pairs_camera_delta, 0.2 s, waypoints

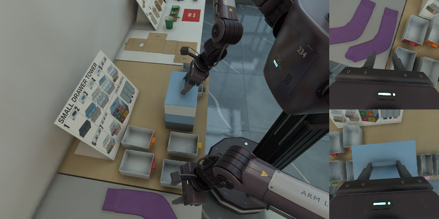R 86 -104 829, -41 48 77, 17 -79 59, 69. L 35 267 628, -47 56 68, -5 -79 61, 47. Base. Camera 812, -4 -61 -79

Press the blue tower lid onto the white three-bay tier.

R: position x=-1 y=+1 z=+1 rotation rx=-0.5 ry=+0.4 rz=-0.3 grip=+22 | L: position x=-2 y=+0 z=+1 rotation rx=+0.0 ry=+0.1 rz=-0.1 | base forward=+0 left=+0 turn_left=+0.0
